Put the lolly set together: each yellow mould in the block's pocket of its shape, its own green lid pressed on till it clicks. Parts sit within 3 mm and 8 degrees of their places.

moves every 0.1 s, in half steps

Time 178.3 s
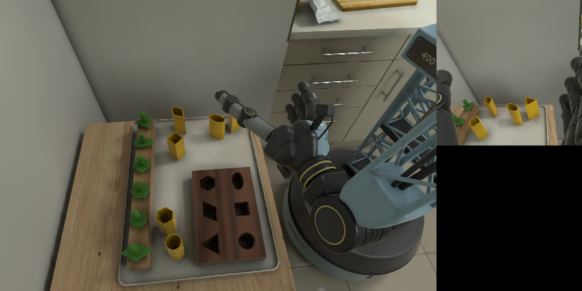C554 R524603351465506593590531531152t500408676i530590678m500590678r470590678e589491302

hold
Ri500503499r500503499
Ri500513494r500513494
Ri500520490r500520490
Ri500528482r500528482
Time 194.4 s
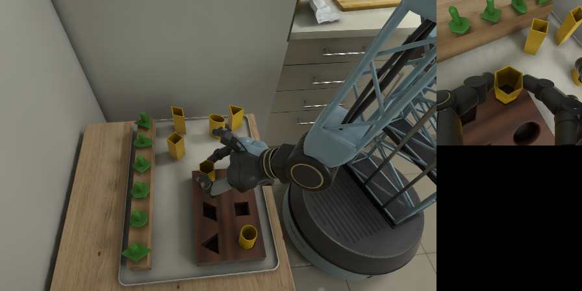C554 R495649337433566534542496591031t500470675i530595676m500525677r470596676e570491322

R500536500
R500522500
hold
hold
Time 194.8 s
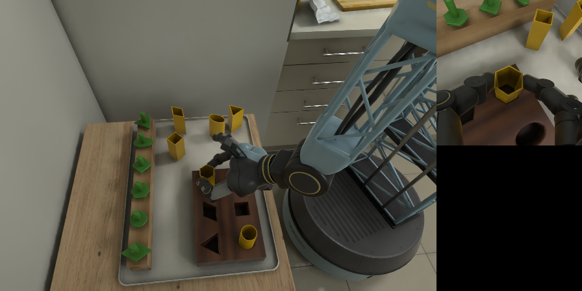C554 R495654337433566533542497591031t500470675i530595676m500525677r470596676e568495321

hold
R501500502t500506498m500490497
Rt500499500m500499500
Rm500501500
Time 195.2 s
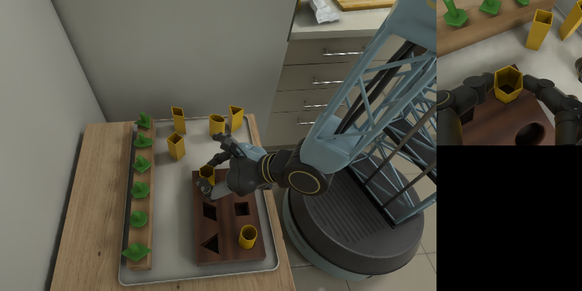C554 R495654337433566533542497591034t500469675i530595676m500527678r470596676e568495322

R500500500
Rt500499500m500501500
Rm500501500
Rt500495500i500502499m500505500r500502499
Rt500493500i500515492m500508500r500515492
Rt500498500i500520489m500503500r500517491
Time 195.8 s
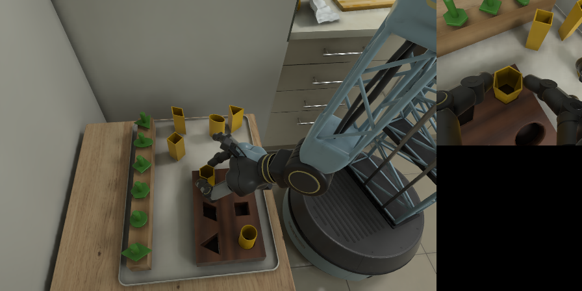C554 R495654337433566533542497591042t500465675i530598675m500531678r470599674e568495322

R500484500t500497500i500520488m500503500r500516490
R501460502t500495501i500515489m500505500r500515489
R508444521500498500500t500493501i500510491m500507500r500512490
R518440549500496500500i500507494r500510492
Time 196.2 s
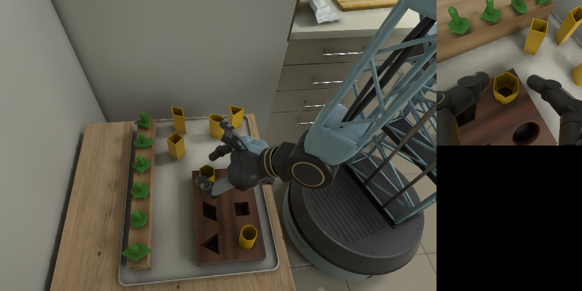C554 R496647339433566533541497591053t500460676i530620661m500536678r470619662e571488325

R526452576499496498500t500497500i500505496m500504500
R532468593499496498500r500503498
R535484600502494499500
R535494602502494499500
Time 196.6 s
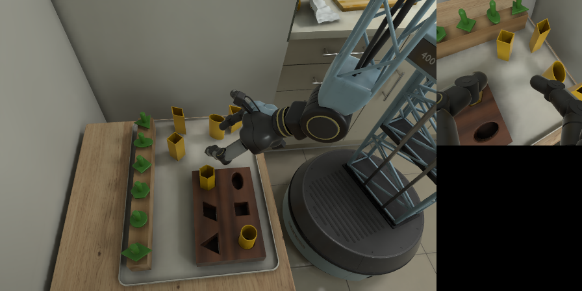C554 R503639357432567530537496593059t500458676i530625657m500540678r470625657e573479338

R535500602499494498500
R535504602499494498500
R536512598499494498500
R534524592500494500500
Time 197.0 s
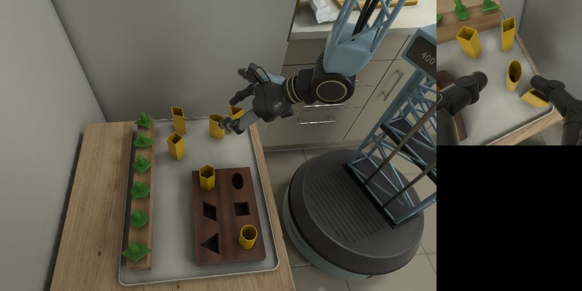C554 R511640379431568527533496594059t500457676i530625657m500540678r470625657e567478354

R525534574500496500500
R515542548
R508532523500498500500
R505514507
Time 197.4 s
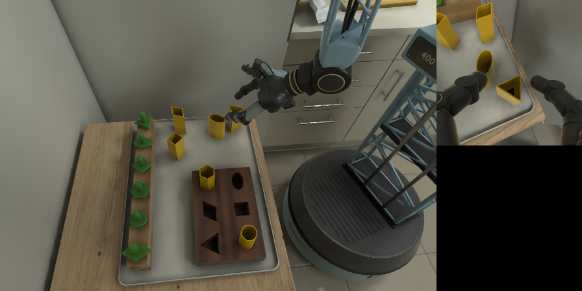C554 R514648390431568525531496595059t500457676i530625657m500540678r470625657e558485362

hold
hold
R499504498e498504490
R499520498t500504500m500497500
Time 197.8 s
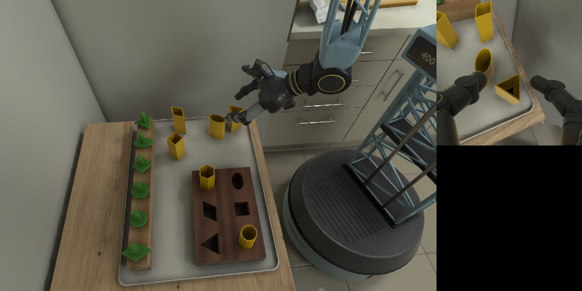C554 R515648390431568525530496595059t500457676i530625657m500540678r470625657e558486362

R501534497t500507500m500493500
R500536500t500511500m500490500
R500528500t500502500m500497500
R502514499t500505499i500497503m500493499r500497503
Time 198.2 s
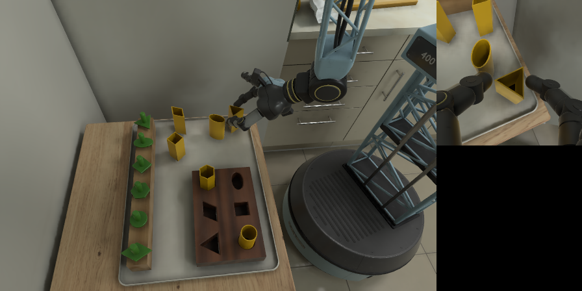C554 R515655390431568525530496595044t500465676i530625657m500533678r470625657e552493361

Rt500502500i500500499m500499500r500500499
Rt500501500i500500499m500499500r500500499
Rt500503500i500500499m500496500r500500499
Rt500501500i500502499m500500501r500502499
